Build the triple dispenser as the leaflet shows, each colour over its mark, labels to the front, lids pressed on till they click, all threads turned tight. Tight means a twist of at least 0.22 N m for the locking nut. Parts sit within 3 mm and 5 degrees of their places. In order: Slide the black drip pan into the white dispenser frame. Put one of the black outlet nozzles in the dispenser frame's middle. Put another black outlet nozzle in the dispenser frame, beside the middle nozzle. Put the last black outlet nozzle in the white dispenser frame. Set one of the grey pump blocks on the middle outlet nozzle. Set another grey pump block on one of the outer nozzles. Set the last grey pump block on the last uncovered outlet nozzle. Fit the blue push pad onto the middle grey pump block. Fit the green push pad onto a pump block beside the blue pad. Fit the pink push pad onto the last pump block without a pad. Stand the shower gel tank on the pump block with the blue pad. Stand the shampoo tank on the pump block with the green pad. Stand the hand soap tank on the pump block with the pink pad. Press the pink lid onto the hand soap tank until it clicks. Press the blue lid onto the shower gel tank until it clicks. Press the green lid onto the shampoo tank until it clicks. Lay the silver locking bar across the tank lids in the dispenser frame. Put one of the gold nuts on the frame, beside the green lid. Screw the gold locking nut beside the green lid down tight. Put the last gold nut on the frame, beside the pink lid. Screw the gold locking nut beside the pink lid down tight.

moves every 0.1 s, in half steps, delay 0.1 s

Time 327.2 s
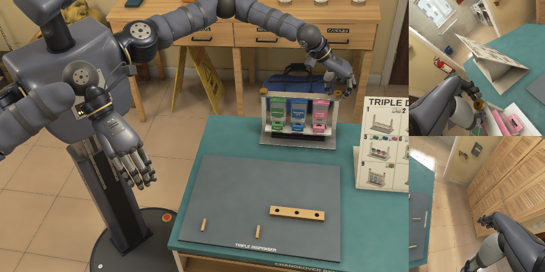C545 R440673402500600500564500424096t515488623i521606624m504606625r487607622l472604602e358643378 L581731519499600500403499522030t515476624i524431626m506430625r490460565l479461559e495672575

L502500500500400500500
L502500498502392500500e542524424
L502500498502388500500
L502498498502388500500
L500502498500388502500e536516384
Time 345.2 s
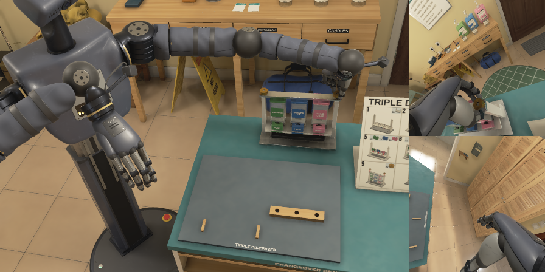C545 R440673402500600500565500424096t515488623i521606624m504606625r487607622l472604602e358643378 L582731519500600500501500400020t516470624i523435625m506434625r490460562l479461556e510680529

L498500498500572500500t499493498m500504499r500500497l500500498
L498498498498594500500m500503499l500500498
L498500500498606500500m500504498r500499497
L498500502500610500500l500499499
L498500502500610500500t499492498i499504499l500499499
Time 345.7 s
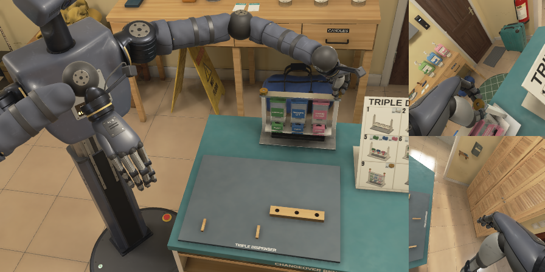C545 R440673402500600500565500424096t515488623i521606624m504606625r487607622l472604602e358643378 L581731519500600500433500426020t516470624i524436625m506435625r490460558l479461553e505679555

L498500500500608500500t498490498m500505499r499499499
L498500502498602500500t498489497i499505499m500505498l500499499
L500500502498592500500r500499499
L500500502498584500500t499490497m500506498r500498499l500499499
L502500502498578500500
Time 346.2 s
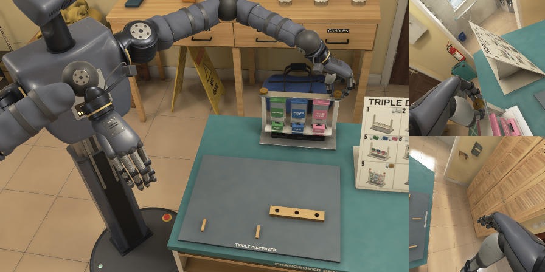C545 R440673402500600500564500424096t515488623i521606624m504606625r487607622l472604602e358643378 L581731519500600501401500512019t515469624i524436625m506434625r490458557l478459551e496672574

L502500502500572500500
L502500504500570500500
L504500504498570500500
L504500502498572500500
L504500502498572500500
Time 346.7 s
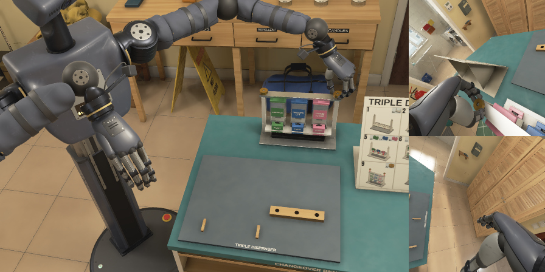C545 R440673402500600500564500424096t515488623i521606624m504606625r487607622l472604602e358643378 L581731519500600501431499572019t516470624i524437625m506435625r490457556l478459551e496673574

L504500502500568502500e537520439
L504500500500562502500
L506500499500560500500
L504500500498548500500t498494498i500503499m500503499
L502498498500526502500t499499500i500501500m500501500
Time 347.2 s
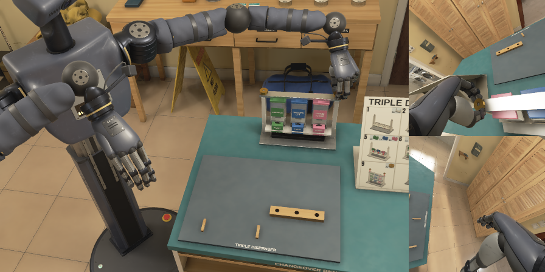C545 R440673402500600500564500424096t515488623i521606624m504606625r487607622l472604602e358643378 L581731519501600501485500599020t517470624i524436625m506435625r490457556l478459551e504678558

L502498498500508502500t499501500i500499500m500498500
Lt499502500i499497500m500497500
Lt498503500i500496500m500495500
Li500497500
Lt499502500i500498500m500498500
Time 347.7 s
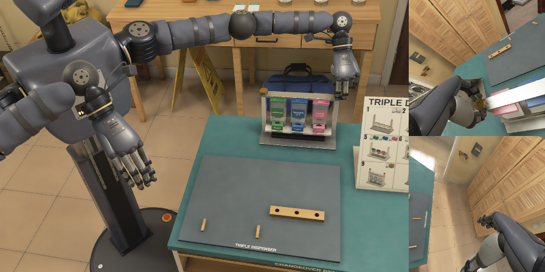C545 R440673402500600500565500424096t515488623i521606624m504606625r487607622l472604602e358643378 L581731519501600500497500600026t517473624i524433625m506432625r490457556l478459551e507678551

Li500498500r500502502l500501501
L500500500500496500500t499501500r500502504l500501503
L500500502500478500500
L498500502500454500500r500500503l500500503
L496500502500442500500r500500502
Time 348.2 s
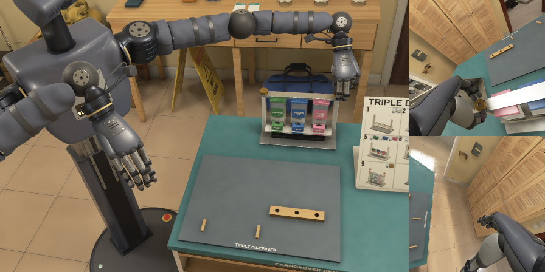C545 R440673402500600500564500424096t515488623i521606624m504606625r487607622l472604602e358643378 L582731519500600500490500600030t516476624i524430626m506430625r490459559l478460553e505678554

L496498500498440500500r500500502
L498500498500434500500r500500502l501500502
L500502498500428500500r500500502
L500500496500428500500r500500502
L498498498500428500500r500500502l500500502
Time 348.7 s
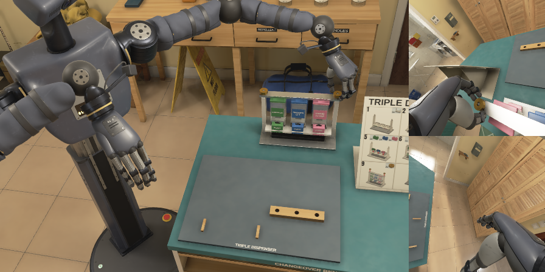C545 R440673402500600500564500424096t515488623i521606624m504606625r487607622l472604602e358643378 L581731519500600501436499577030t515476624i524430626m506430625r490459562l478460556e497674572

L498500498498428500500r500500502
L498500500498428498500r500500502
L500500500500422500500l500500501
L502498498500416500500r500501501
L502498496500408500500r500501501l500501501
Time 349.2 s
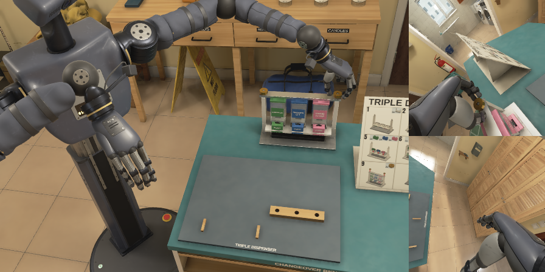C545 R440673402500600500564500424096t515488623i521606624m504606625r487607622l472604602e358643378 L581731519499600500402499521030t515476624i524430626m506430625r490459565l478460558e495672575

L502498498502398500500e535520443
L502500498502392500500l501501501
L504498498502390500500
L500502498500388502500e541522394
L500500498500388502500
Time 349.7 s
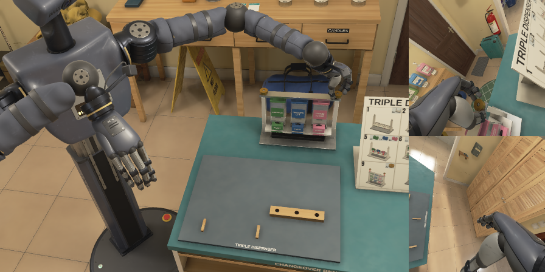C545 R440673402500600500565500424096t515488623i521606624m504606625r487607622l472604602e358643378 L581731519500600500425500434030t515476624i524430626m506430625r490460566l479461559e504678559

L498500498502402502500t500495500i500506500m500505500
L498500498502424502500
L498500500500440502500t500495500i500506500m500505500
L498500500500446500500t499498500i500505500m500500499
L498500498500456500500t500496499i499503499m500503499
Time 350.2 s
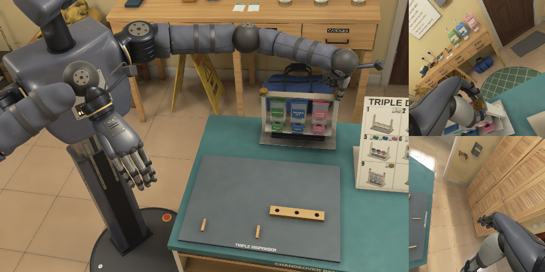C545 R440673402500600500564500424096t515488623i521606624m504606625r487607622l472604602e358643378 L582731519500600499496499400023t515472625i524435626m506433626r490460566l479461560e510681532

L498500498502476500500t501490497i499504498m500504498r500500497l500500498
L498500498502502502500t502487496i498505498m500507498
L498500498500528500500r500500497l501500497
L498498500498546500500t501492498r500500497l501499497e499504586
L498498502498552500500t500495499i499505499m500505499r500500497
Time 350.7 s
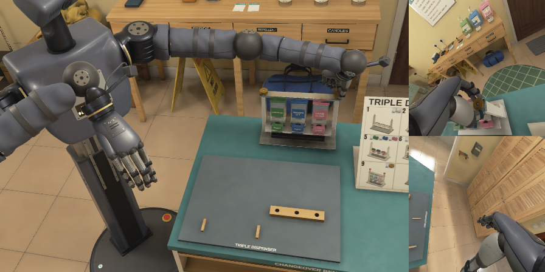C545 R440673402500600500565500424096t515488623i521606624m504606625r487607622l472604602e358643378 L582731519500600500508500400019t516469624i524435625m506434625r490460563l479461557e510680526

L498498500500558500500t498495499r500500497l500500498
L498498498500580500500t498493498i500504499m500503499r500500497l500500498
L498500498500600500500l500500498
L498500500500608500500r500499497l500499498
L498500502498610500500
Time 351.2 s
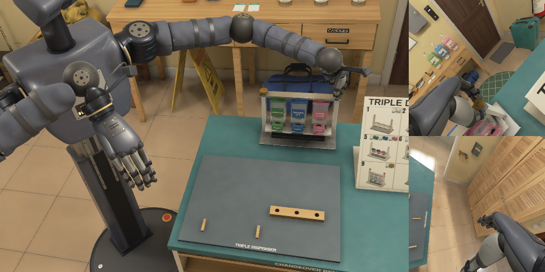C545 R440673402500600500565501424096t515488623i521606624m504606625r487607622l472604602e358643378 L581731519500600500444500417020t516470624i524436625m506435625r490460559l479460554e506679551

L498500502498610500500t499492498m500504499l500499498
L498500500500608500500t499490497i499505498m500505498r499499499
L500498502500598500500t499489497l500499499
L500500502498588500500r500499499
L500500502498582500500r500499499
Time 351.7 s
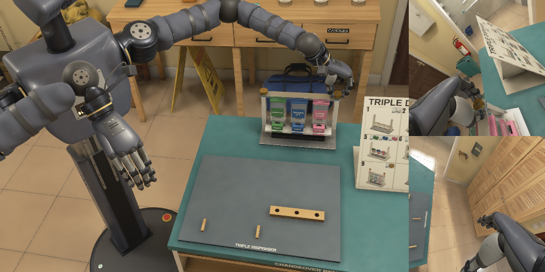C545 R440673402500600500564500424096t515488623i521606624m504606625r487607622l472604602e358643378 L581731519500600501400500501020t516470624i524436625m506435625r490459557l478459551e497673573

L500498502498576500500r500498499
L502498502498572500500
L504500502498570500500
L504500502498572500500
L504498502500572500500
